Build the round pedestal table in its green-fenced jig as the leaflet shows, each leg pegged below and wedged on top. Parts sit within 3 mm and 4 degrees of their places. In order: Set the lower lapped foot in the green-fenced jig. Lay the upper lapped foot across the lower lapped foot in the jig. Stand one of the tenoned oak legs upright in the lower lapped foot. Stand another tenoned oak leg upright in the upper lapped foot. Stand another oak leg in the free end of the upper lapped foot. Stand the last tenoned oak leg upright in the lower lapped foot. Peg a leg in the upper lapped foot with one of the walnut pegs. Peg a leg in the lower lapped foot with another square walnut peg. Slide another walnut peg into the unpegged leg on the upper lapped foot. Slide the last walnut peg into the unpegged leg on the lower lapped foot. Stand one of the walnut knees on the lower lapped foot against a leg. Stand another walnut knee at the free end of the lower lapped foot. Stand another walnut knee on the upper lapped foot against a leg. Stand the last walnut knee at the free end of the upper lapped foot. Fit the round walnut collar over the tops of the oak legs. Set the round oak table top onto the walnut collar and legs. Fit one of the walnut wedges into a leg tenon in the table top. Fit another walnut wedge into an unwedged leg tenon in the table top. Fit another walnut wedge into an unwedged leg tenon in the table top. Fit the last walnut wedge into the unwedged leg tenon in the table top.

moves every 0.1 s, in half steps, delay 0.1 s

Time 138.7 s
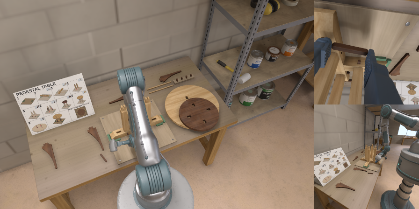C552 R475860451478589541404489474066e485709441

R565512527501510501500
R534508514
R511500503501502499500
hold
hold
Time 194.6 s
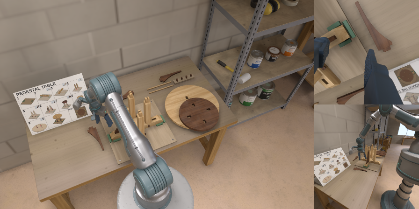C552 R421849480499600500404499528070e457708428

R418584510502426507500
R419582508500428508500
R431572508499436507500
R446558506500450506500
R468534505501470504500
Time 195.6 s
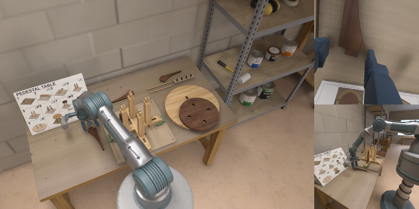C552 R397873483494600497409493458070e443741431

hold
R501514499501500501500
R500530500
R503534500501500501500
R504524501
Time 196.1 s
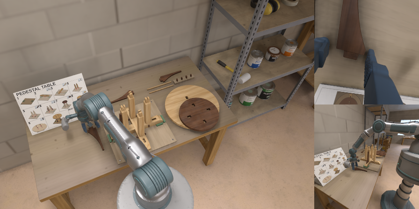C552 R397877483494600497410493458070e443744431

R506510500
R504502499
hold
hold
R501498499500500500482
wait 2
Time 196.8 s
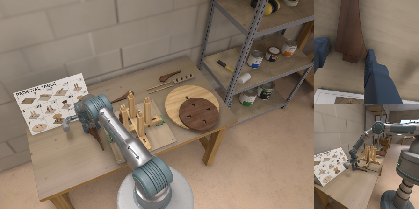C552 R398880483494600497410493458070e443747432

hold
hold
hold
R501498499500500500491
hold
hold
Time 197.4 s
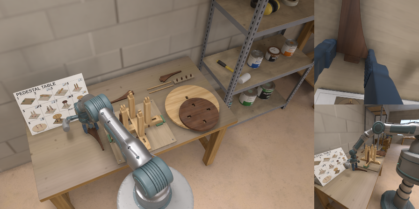C552 R398880483494600497410493458057e443747432

R501476499
R500456492
R488454458
R476470418
R466484394499502499500
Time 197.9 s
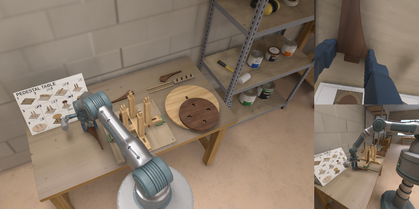C552 R397874480493600497410493458057e442740430

R462492387496502499500
R462498385
R463500383
R462500385497500500500
R460504386
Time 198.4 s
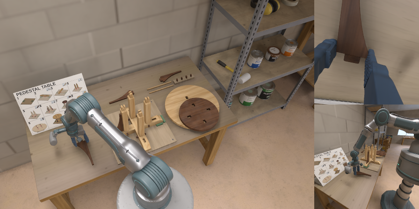C552 R386872451494600496409493459057e432730417

R459508390499500501500
R459514396
R464514414499500504500
R472512440
R485506469
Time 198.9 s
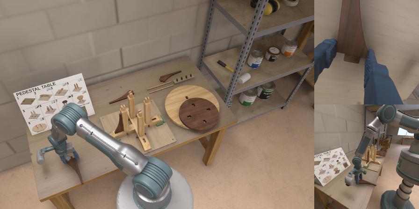C552 R375876424494600496409492459057e422729402

hold
hold
hold
R504500499503500500500
R504506499
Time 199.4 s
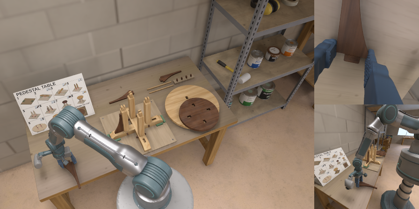C552 R373877421493600495409491459057e420730400

R504508499
R503508500
hold
hold
hold
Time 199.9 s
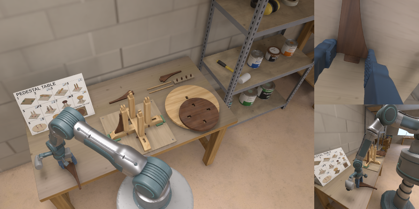C552 R374879421493600496409492459057e420732400

R503496500501500501511
hold
R501496499500500500500
hold
R501494499
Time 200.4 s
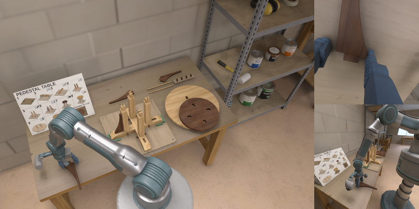C552 R373879421492600497409492459068e420731400

R501474496
R503452491503504503500
R517448471510516513500
R536460449519532524500
R551472433523540534500
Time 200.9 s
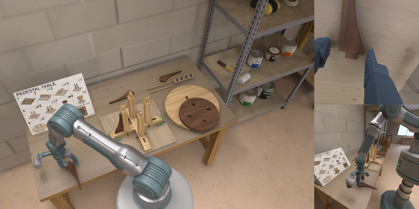C552 R375871417487599502407488466068e421723397

R556478431525542538500
R559480434525542538500
R560482438523542536460
R557482441523540539460
R556486443523540542460
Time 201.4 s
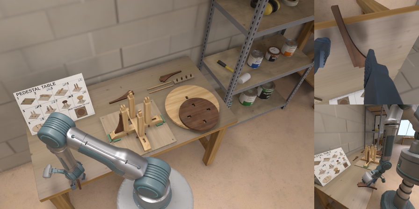C552 R389866400462587532408461496068e418714380

R549490447523538542464
R540494450525536544500
R535502456523534545500
R531508460523532548500
R524516467522530549500
